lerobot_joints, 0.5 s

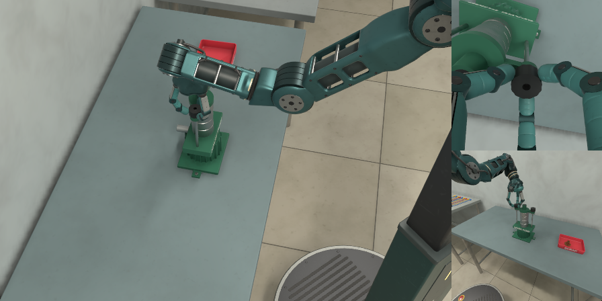R joints -42 37 66 -41 -110 -88, 480 271 253, 0 0 -100, -47 89 0, 30, tips 0 -23 152, 20 11 151, -20 12 152. Torso joints 833. Base. Camera -369 773 1363, 50 -35 -79, -57 -82 0
{"j1.pos": -42.3, "j2.pos": 37.1, "j3.pos": 66.5, "j4.pos": -41.4, "j5.pos": -109.7, "j6.pos": -87.8, "grip.pos": 20, "thumb_x.pos": 0.0, "thumb_y.pos": -23.0, "thumb_z.pos": 151.7, "index_x.pos": 19.6, "index_y.pos": 11.3, "index_z.pos": 151.5, "middle_x.pos": -20.4, "middle_y.pos": 11.8, "middle_z.pos": 151.9, "t1.pos": 833.4, "forward.pos": 0.0, "left.pos": 0.0, "turn_left.pos": 0.0}

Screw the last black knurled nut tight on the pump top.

{"j1.pos": -39.8, "j2.pos": 25.4, "j3.pos": 87.5, "j4.pos": -27.0, "j5.pos": -83.2, "j6.pos": -139.1, "grip.pos": 32, "thumb_x.pos": 0.0, "thumb_y.pos": -32.9, "thumb_z.pos": 151.8, "index_x.pos": 28.2, "index_y.pos": 15.7, "index_z.pos": 151.5, "middle_x.pos": -26.2, "middle_y.pos": 15.5, "middle_z.pos": 151.9, "t1.pos": 833.4, "forward.pos": 0.1, "left.pos": 0.0, "turn_left.pos": 0.0}
